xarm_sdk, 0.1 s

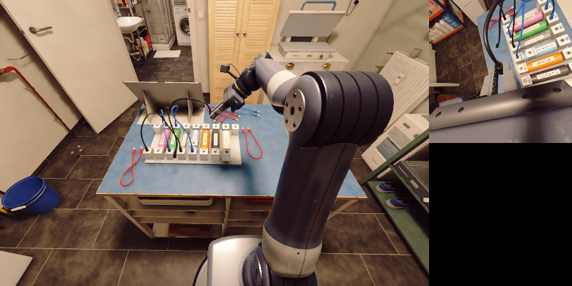R 512 166 313, -9 69 -72, 99 -4 -16, 13. Base. Camera 20 155 692, 68 1 -74, 2 -100 0
arm.set_servo_cartesian([512.3, 166.3, 312.5, -167.6, -42.4, 79.2])
arm.set_gripper_position(97)
base.move(0.0, 0.0, 0.0)

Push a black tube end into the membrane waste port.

arm.set_servo_cartesian([517.8, 206.1, 329.8, -172.6, -49.9, 87.3])
arm.set_gripper_position(2)
base.move(0.0, 0.2, 0.0)
